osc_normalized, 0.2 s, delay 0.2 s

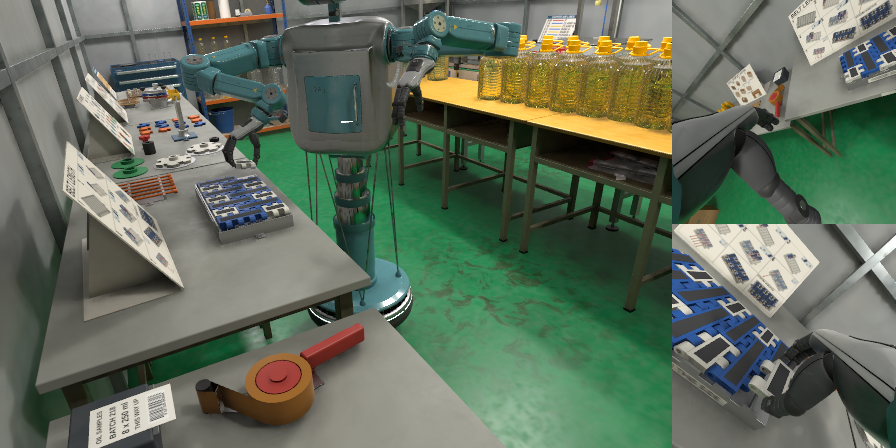R 418 -202 946, 10 -10 -99, 71 -69 14, 55, tips 15 12 124, 21 81 125, 4 82 125. L 462 335 1100, 0 0 -100, -98 18 0, 96, tips 15 26 116, 21 -120 116, 4 -119 117. Base. Camera 1589 582 1365, -83 -35 -43, -35 93 -8

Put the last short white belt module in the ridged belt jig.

[0.004, -0.002, -0.021, 0.000, 0.000, 0.000, 0.17, 0.000, 0.000, 0.000, 0.000, 0.000, 0.000, 0.000, 0.000, 0.000, 0.000, 0.000, 0.000, 0.000, 0.000, 0.000, -1.00, 0.000, 0.000, 0.000, 0.000, 0.000, 0.000, 0.000, 0.000, 0.000, 0.000, 0.000, 0.000]
